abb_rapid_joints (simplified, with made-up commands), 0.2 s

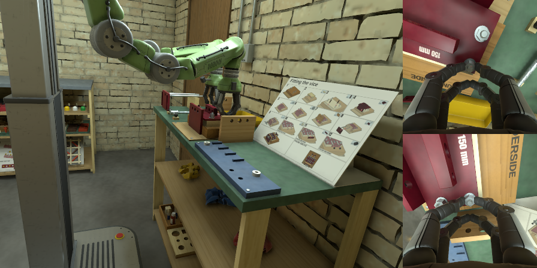R joints -12 11 43 58 120 148 139, 558 -101 949, 0 0 -100, 99 -14 0, 11, tips 19 -14 146, 18 14 146, -18 5 143, -18 -5 143. L joints -13 11 61 32 46 -129 -12, 577 83 949, 0 0 -100, -32 95 0, 11, tips 19 13 146, 18 -14 146, -18 -5 143, -18 6 143. Torso joints 767. Base. Camera 92 -975 1153, 37 88 -29, 93 -36 8
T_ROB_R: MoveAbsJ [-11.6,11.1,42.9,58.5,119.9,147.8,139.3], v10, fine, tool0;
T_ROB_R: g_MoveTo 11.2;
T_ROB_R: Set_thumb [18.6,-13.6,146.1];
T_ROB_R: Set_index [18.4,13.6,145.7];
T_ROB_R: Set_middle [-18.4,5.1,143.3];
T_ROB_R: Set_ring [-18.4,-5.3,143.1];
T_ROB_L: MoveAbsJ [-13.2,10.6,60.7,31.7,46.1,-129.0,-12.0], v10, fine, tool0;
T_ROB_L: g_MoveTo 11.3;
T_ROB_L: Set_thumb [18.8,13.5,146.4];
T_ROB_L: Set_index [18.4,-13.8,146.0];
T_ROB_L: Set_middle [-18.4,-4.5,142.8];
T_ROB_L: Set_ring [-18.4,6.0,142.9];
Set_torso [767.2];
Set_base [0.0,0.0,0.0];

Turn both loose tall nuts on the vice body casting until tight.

T_ROB_R: MoveAbsJ [-11.9,11.2,39.9,63.0,116.8,151.7,157.2], v100, fine, tool0;
T_ROB_R: g_MoveTo 0.3;
T_ROB_R: Set_thumb [18.6,5.4,137.0];
T_ROB_R: Set_index [18.4,-11.9,132.7];
T_ROB_R: Set_middle [-18.4,-12.4,133.7];
T_ROB_R: Set_ring [-18.4,12.3,133.5];
T_ROB_L: MoveAbsJ [-13.7,11.4,58.1,34.5,47.4,-130.5,-31.3], v60, fine, tool0;
T_ROB_L: g_MoveTo 0.0;
T_ROB_L: Set_thumb [18.8,-4.7,138.4];
T_ROB_L: Set_index [18.4,10.6,134.4];
T_ROB_L: Set_middle [-18.4,10.0,135.2];
T_ROB_L: Set_ring [-18.4,-8.5,135.3];
Set_base [0.0,0.1,0.0];
